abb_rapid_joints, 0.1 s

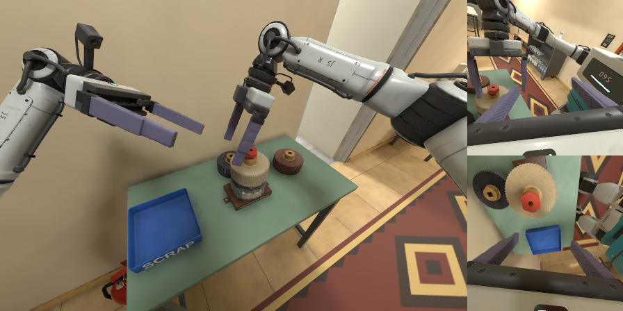R joints 97 24 -80 73 -66 93 139, 504 -47 284, -15 38 -91, -99 -8 13, 128. L joints 67 36 -38 89 -47 89 -25, 411 50 402, -36 -88 -32, -88 20 43, 128. Torso joints 341. Base. Head -7 41. Camera 154 -10 558, 75 -9 -66, -12 -99 0
T_ROB_R: MoveAbsJ [97.4,24.4,-80.2,72.7,-66.2,92.5,139.4], vmax, fine, tool0;
T_ROB_R: g_MoveTo 128.0;
T_ROB_L: MoveAbsJ [66.9,35.6,-38.0,89.2,-47.3,89.4,-24.8], vmax, fine, tool0;
T_ROB_L: g_MoveTo 128.0;
Set_torso [340.6];
Set_base [0.0,0.0,0.0];
Set_head [-6.7,41.0];

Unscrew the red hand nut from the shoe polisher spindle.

T_ROB_R: MoveAbsJ [102.1,22.4,-87.5,70.4,-66.4,92.6,144.7], vmax, fine, tool0;
Set_head [-6.8,41.0];
